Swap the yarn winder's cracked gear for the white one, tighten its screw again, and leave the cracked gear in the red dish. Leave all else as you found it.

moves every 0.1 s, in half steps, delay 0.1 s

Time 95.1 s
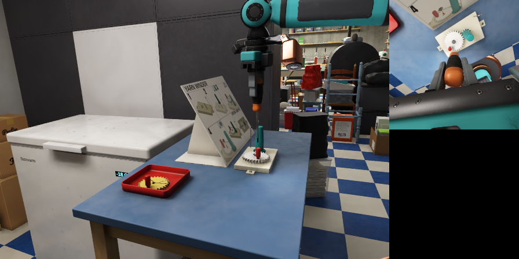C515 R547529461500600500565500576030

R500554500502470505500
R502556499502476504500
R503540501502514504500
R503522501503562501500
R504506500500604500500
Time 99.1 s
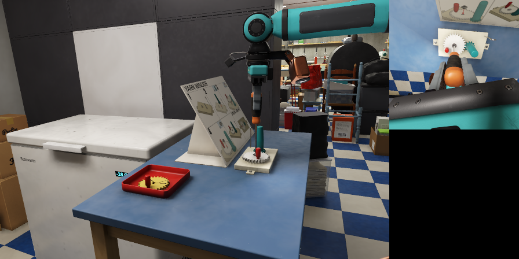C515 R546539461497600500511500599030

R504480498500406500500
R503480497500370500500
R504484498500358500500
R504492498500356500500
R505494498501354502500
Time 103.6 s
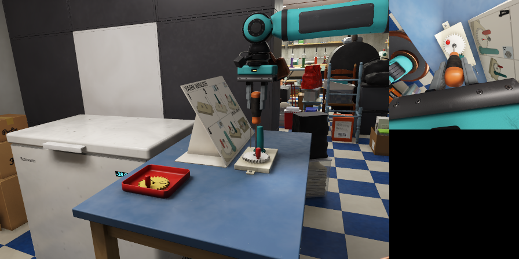C515 R546539460497600498425500566030

R503502501499648498500
R503500503500640500500
R503500503499602498500
hold
hold
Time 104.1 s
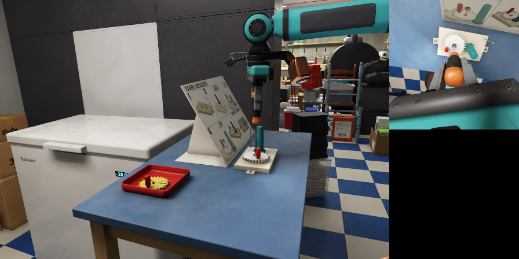C515 R546539461497600500509500600030

hold
hold
hold
R502490499500454500500
R503482497500408500500
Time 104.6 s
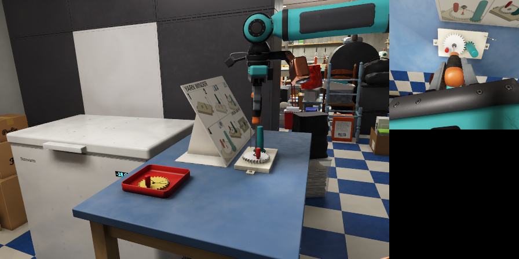C515 R546539461497600500507500600030

R503480497500370500500
R504486498501358502500
R504492498501356502500
R504494498501354502500
R505496498500354500500
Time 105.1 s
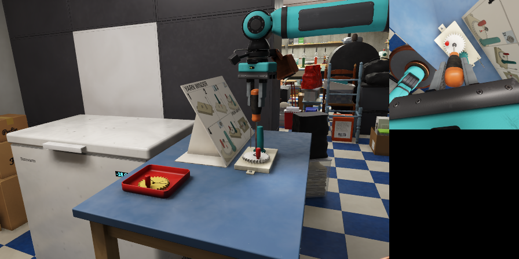C515 R546537461498600497422500562030

R505496498500354500500
R505496498501354502500
R506496499501354502500
R506496499501354502500
R505498502500354500500
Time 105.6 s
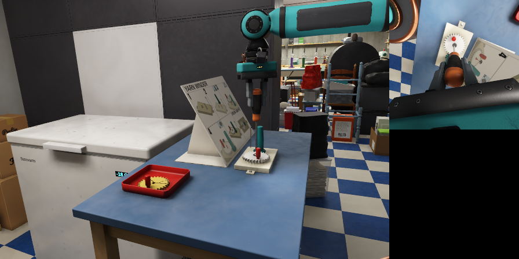C515 R547537460501600497407500464030

R505498502498354501500
R503498503498354501500
R503496501498354501500
R503496501498354501500
R503496501498354501500
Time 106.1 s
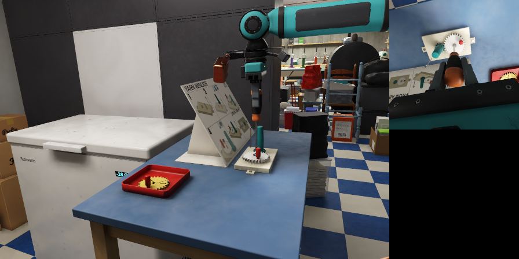C515 R547537461503600499473500404030

R503498503498354501500
R503498503500354500500
R503498501500354500500
R501500502500354500500
R501502502498354501500
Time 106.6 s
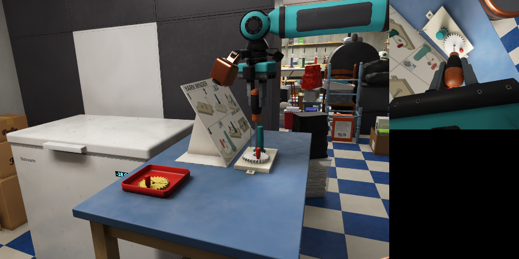C515 R547537461503600502570500428030

R501510502498354501500
R502514499498370501500
R502512499500446500500
R504506498500534500500
R504502500501604497500
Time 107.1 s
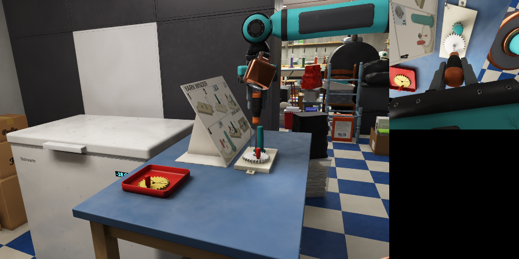C515 R547539461500600503600500498030

R504502500499636498500
R504502500499646498500
R505502498502648499500
R505502498502648499500
R505502498502648499500
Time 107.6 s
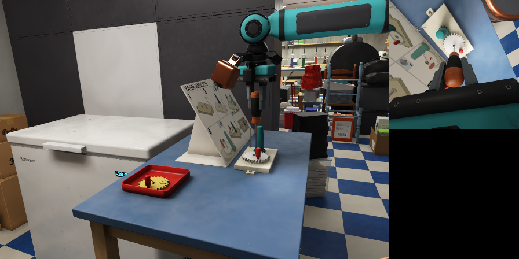C515 R547539461502600500558499419030

R504502498502648499500
R504502498501648497500
R503502497501648497500
R503502497501648497500
R503502497501648497500
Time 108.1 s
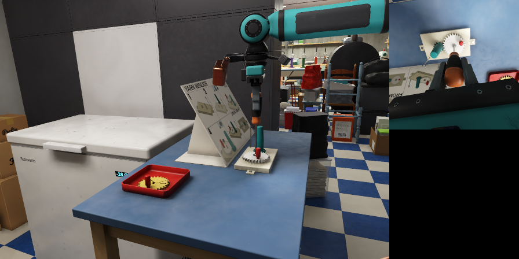C515 R547539461502600498451499413030

R501502497501648497500
R502502499499650498500
R500502500500650500500
R500502500500650500500
R500502500501648497500
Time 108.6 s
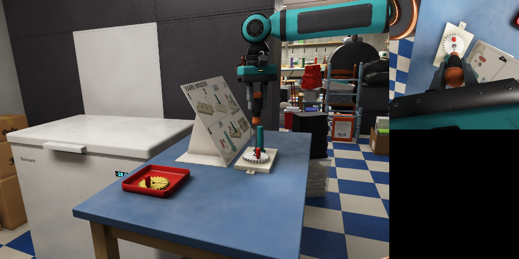C515 R547539460499600497400499499030

R500502500501648497500
R501502502499648498500
R501502502499648498500
R502502504499648498500
R501502502499646498500
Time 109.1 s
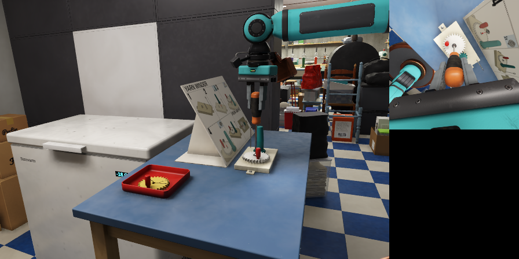C515 R546539461497600499448499585030

R503502503499640498500
R503502501500604500500
hold
hold
hold
